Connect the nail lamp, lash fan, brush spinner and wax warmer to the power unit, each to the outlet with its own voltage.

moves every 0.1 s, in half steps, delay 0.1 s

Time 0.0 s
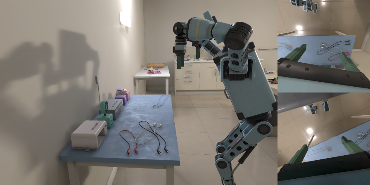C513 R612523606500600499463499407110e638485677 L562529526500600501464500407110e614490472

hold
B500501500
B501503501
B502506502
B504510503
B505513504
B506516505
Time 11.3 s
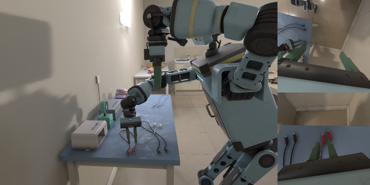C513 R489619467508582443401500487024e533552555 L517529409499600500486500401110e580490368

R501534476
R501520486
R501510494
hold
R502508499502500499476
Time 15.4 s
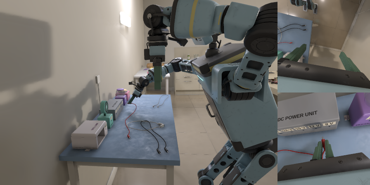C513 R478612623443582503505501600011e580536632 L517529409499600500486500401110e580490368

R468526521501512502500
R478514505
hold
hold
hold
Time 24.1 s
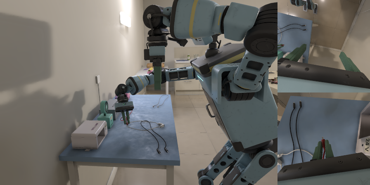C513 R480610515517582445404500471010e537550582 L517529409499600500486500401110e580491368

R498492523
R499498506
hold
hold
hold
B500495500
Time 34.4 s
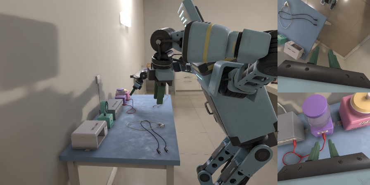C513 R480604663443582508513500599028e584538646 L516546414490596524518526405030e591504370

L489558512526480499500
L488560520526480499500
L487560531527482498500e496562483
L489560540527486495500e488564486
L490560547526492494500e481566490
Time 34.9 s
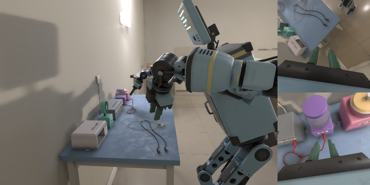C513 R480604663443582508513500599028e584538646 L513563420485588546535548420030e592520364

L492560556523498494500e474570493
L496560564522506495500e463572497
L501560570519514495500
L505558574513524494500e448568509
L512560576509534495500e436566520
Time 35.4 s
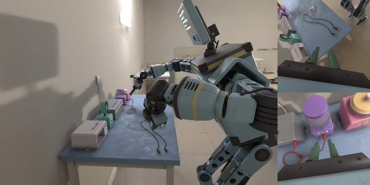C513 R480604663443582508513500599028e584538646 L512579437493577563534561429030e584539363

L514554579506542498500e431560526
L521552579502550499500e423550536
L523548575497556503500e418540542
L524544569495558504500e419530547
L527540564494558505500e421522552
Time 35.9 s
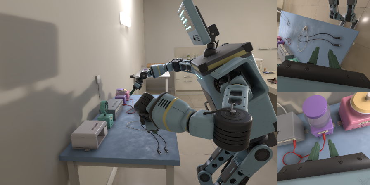C513 R480605663444582508513500599028e584538646 L517594459523576560500562421030e564555371

L526532554491556505500e425510554
L524530545490554506500e430502556
L521526537490552506500e437494555
L519522529487550506500e442488556
L515518521487546506500e448484554
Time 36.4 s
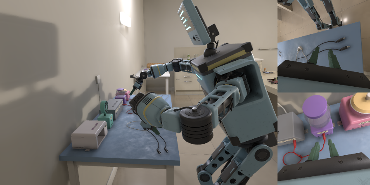C513 R480604663443582508513500599028e584538646 L524602472544583535456554428030e544557386

L511514517487542506500e454482548
L508512509487538506500e460482546
L505510506488532505500e470482538
L503506503490526503500e476482533
L501504502490522503500
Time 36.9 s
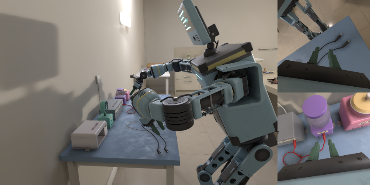C513 R480604663443582508513500599028e584538646 L526605475548588507430543442030e532552399

L500504500491518502500e484486524
L500502500494512502500
L497500500496506501500
hold
L500500500500502500500
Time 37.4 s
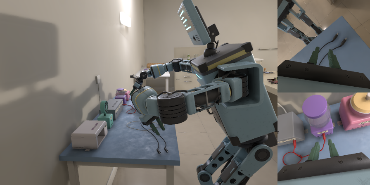C513 R480604663443582508513500599028e584538646 L526606475547588495423538449030e528549405

hold
hold
L499502496496504501500
L495506491490508503500
L493510488484514506500
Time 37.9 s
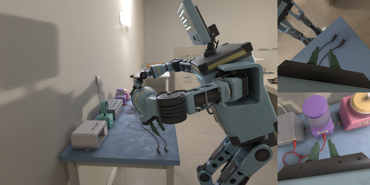C513 R480604663443582508513500599028e584538646 L526606474546589492421536450030e528549406

L492514484481518508500
L489514481478522511500
L488516479473524512500e483484535
L488516479473524515500e482468538
L488514479476524515500e484468540
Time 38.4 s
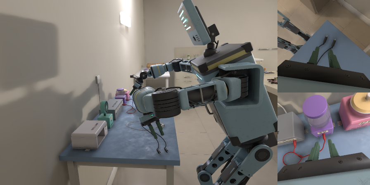C513 R480604663443582508513500599028e584538646 L523610470533588466410519460030e524547413

L487512482477524514500e487470537
L489512483479520512500e488472539
L490506488483516511500e492478528
L494506492489512509500e496492517
L496504495
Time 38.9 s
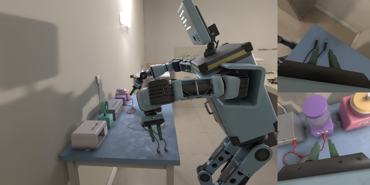C513 R480604663443582508513500599028e584538646 L520613465515582445403502476030e521540423

hold
hold
hold
L502512493500500500494
L503526482500498500500
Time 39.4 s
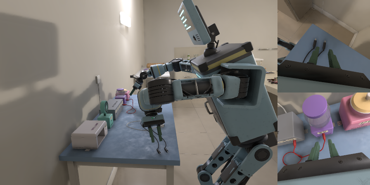C513 R480604663443582508513500599028e584538646 L519614465513582444403500477030e521540424

L504538473500496500500
L505540472500496500500
L505532478
L503520487
L501510494
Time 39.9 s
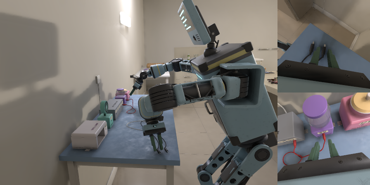C513 R480604663443582508513500599028e584538646 L520623459514582444403500475024e522544420

hold
hold
L500500500500500500476
hold
hold
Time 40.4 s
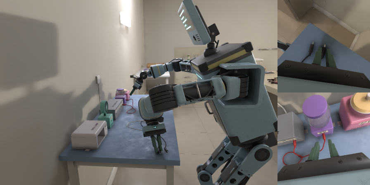C513 R480604663443582508513500599028e584538646 L520624458514582445403500475011e522545419

hold
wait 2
R506502482500494500500 L500486500
R516502460500488500500 L497472500500504500500
R528502440500482500500 L494462502500516500500
R537506420500474500500 L490458506500526500500e497466505
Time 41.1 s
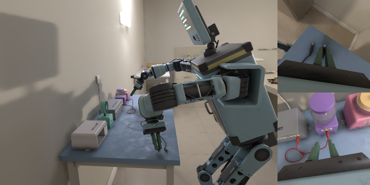C513 R482605657443582504507500600028e586538647 L520620458513582444402500478010e522543419

R543508407500470500500 L480460514500532500500
R546506399500468500500 L470464520500536500500
R546504396500468500500e528496508 L461472528500536500500
R547508393500466500500 L457482533500536500500
R545508395500466500500 L454492536500538500500
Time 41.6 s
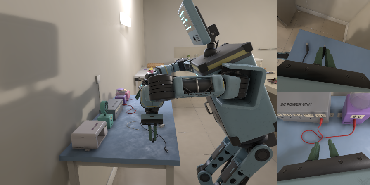C513 R494606630444582488478499598028e596538650 L513610463495582443400500509011e521536423

R548510398499468498500 L454498536500538500500
R548508398500468500500 L455498537501536502500
R549508397500466500500 L455500537501536502500
R549506397500466500500e493498498 L455500537501538502500
R548506398499468498500e483494496 L454500538501536502500
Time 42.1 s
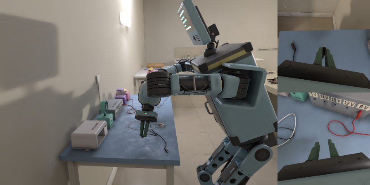C513 R507608602450582471449499586028e599539651 L500609474475582448410500543011e519534430

R548506395499468498500e478494495 L454498538500536500500
R549510397500468500500 L455500537500538500500
R548508398500468500500 L455498540501538502500e500486516
R550508398500466500500 L457498539503536500500
R550506398500466500500 L457498539502536499500
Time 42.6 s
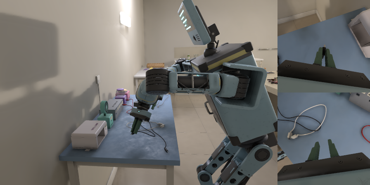C513 R520610573461582458426499567028e592538649 L488609485459582460430500572011e519532436

R550508398499468498500 L457502539500536500500
R548506398499468498500e432500468 L457500539501536502500
R549508399500468500500e425498461 L458500540501538502500
R549506399500468500500 L458498540500538500500
R552506400500466500500 L458496540500536500500
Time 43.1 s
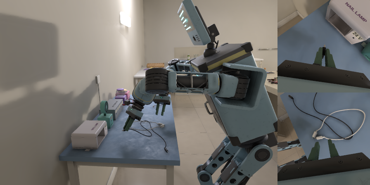C513 R534612545476582448409500541028e576539642 L476609495448582476459500591011e519532439

R552508400500466500500 L457502539503536500500
R550508401500468500500e420510429 L455504537503536500500e501502507
R549506399500468500500 L456508534501536502500
R550506401500468500500 L457510533501538502500
R550506401499468498500e433512404 L461516525500536500500
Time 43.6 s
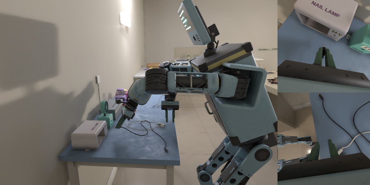C513 R547613517494582443401500511028e554542624 L464610506443582495492500600011e518532441

R549506402500468500500e440508397 L463518518500530500500
R547506409500470500500e451508400 L471520512501520502500
R543506417500472500500e462508407 L480518507501510502500
R534504435500478500500e473504424 L488510502500504500500
R523502455500486500500
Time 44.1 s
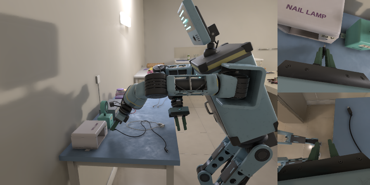C513 R560615492510582444402500482028e539545597 L456614510443582507513500599011e518537442

R511502478500492500500
R503500495
R501500502
hold
L500500500
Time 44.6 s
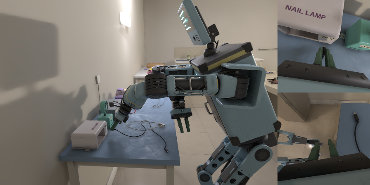C513 R562615488513582445403500477028e537545589 L456614510443582507513500599011e518537442

R500500500 L494498502500502500500
L487498506501502502500
L481498505
L477498504
L480498504
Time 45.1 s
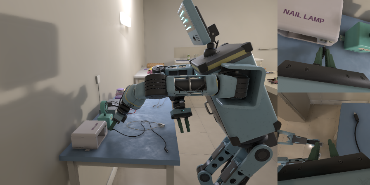C513 R562615488513582444403500477028e537545589 L453614510443582508514500599011e518538443

L484500503
L486500502
L483500501
L480500501
L478500502
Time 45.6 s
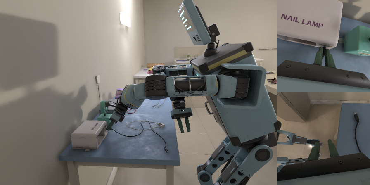C513 R562615488513582445403500477028e537545589 L450614511443582508514500599011e518540445

hold
hold
hold
L493500501
L502500499
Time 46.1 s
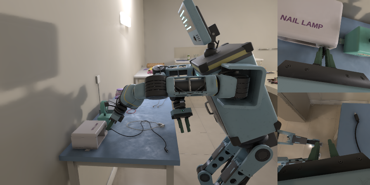C513 R562615488513582445403500477028e537545589 L450614511444582508514500599011e518540446

L503500500
hold
hold
R485500492 L501500502500502500518
R468500480 L500500500
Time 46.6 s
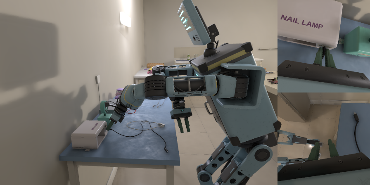C513 R562615488513582445403500477028e537545589 L450614511443581508514500599011e518540445

R449500467
R434498456 L502498499
R424498449 L507488499
R417498447e494506455 L516474497
R421498449e497512456 L525456492e502458477
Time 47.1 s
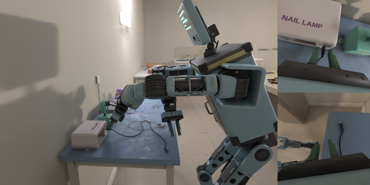C513 R545615477513582445403500477028e535544582 L451612511443582508514500599029e518539444

R428498454e498518457 L530442486
R444500464e500518466 L525432474
R461500475e501514476 L519430466
R480500485e500506487 L509432461
R495500497499500498500e500500497 L502442459
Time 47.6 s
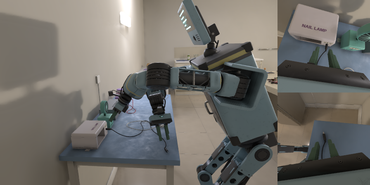C513 R529615467513582445403500477028e535549571 L457595504442581509514500599029e520526435

Re500498503 L497456466
L495468475
L498488488
hold
R500500500
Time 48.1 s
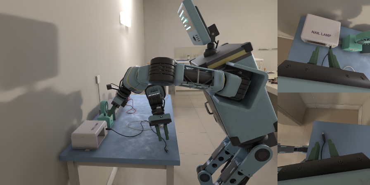C513 R529615467514582444403501477028e535549571 L457586498443581508515500599029e522521426

hold
R500502497500500500496
R502512490
R503526482
R505538472
R506542469
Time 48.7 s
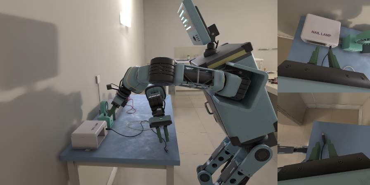C513 R530618465514582444403501477024e535551568 L457587498443581508514500599029e522521427

R506532476
R503518487
R501508494
hold
R500500500498500501476
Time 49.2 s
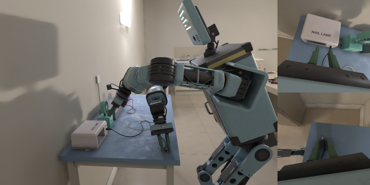C513 R531625460514582444403501477024e536556563 L457587498443581508514500599029e522521427

hold
hold
hold
hold
hold
R500484500500502500500
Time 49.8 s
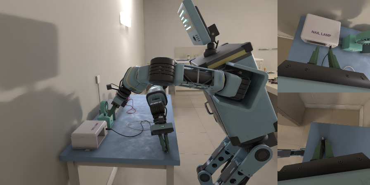C513 R531625460513582444403500477011e536556563 L457587498443581508514500599029e522521427

R498466501501506502500
R493448514501516502500
R484442531502526499500
R472454554500532497500 L500500500
R463472575500534500500 L500500500
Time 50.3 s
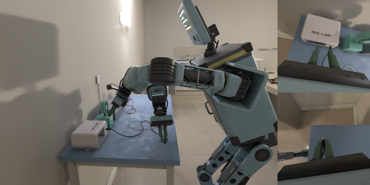C513 R528614465505582443400500492011e534546567 L457587498443581508514500599029e522521427

R458488584500536500500
R460496586500536500500
R460500586500536500500
R458500587500536500500
R458500587500536500500e519492570
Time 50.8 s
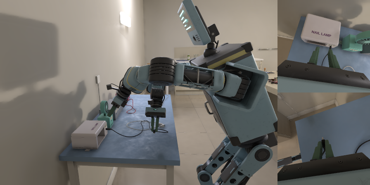C513 R517611488485582445403500525011e536538587 L457587497443581508514500599029e522521426

R459500589500536500500e522494567
R459500589500536500500e525500568
R459500589500536500500e526504562
R459500589500536500500e527504558
R459498589500536500500e529504554
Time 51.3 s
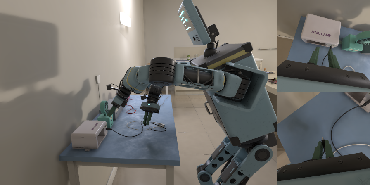C513 R506611512468582453418500557011e542537606 L457587498443581508514500599029e522521426

R459498589500536500500e531504552
R459500589500536500500e529504544
R461500590500536500500
R461498590500536500500
R461500590502536499500
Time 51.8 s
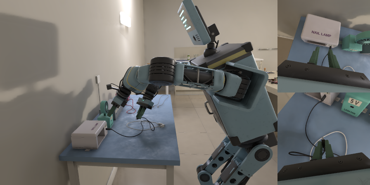C513 R495611537454582466441500581011e551539620 L457586497443581508514500599029e522520426

R461498590501536502500e524498529
R462498589501536502500e524496529
R462498592500536500500e523500525
R462498592500536500500e521502522
R463500590500536500500e516502516
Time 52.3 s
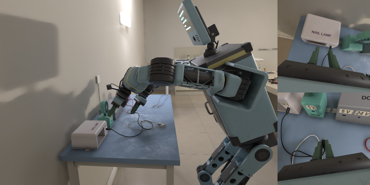C513 R485611562445582484472500596011e558539628 L457586497443581508514500599029e522521426

R462504589500536500500e513504513
R458502584500536500500e507504505
R455514574500534500500e496510495
R451522557500530500500e484514484
R457526533501520502500e476516478
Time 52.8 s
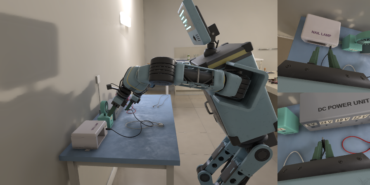C513 R474613585443582503505500600011e560540630 L457587498443581508514500599029e522520427

R467520514501512502500
R484514506
hold
hold
hold
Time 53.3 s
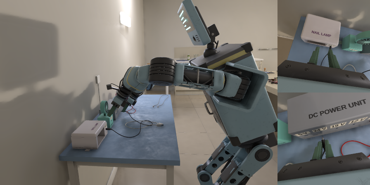C513 R468617588443582508513500599011e557543626 L457586498443581508514500599029e522521426

R493500498
R485498497499500498500
R479498499
R474500503
R477500504
